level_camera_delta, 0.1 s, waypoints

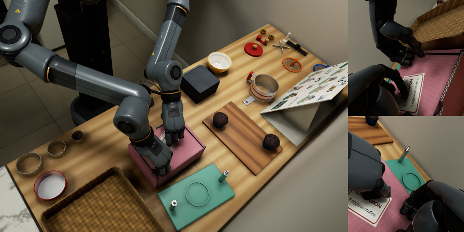R 35 724 326, -14 98 13, 85 18 -49, 26, tips 17 26 124, 25 68 125, 6 68 125, -14 68 121. L 85 744 418, 12 99 -9, -19 11 98, 16, tips 17 -23 107, 26 -67 109, 6 -44 75, -13 -41 67. Base. Camera 819, 11 82 56, 99 -13 0

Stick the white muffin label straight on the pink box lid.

R499516499503499502503t500499500i500501500m500505502r500501501 L499508497499500500484t508490499i500500499m500500499r500501500 B500500499
